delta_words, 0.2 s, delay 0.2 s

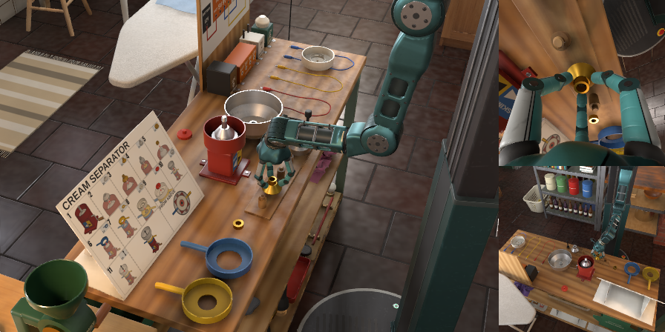R 84 1234 1384, 1 100 1, 19 1 -98, 36, tips 0 -26 153, 22 13 152, -23 13 153. Base. Camera 1290, 1 65 76, 100 -1 0

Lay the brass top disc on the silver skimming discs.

R right 0 close 30t500516495i483490494m518490493 B500500500
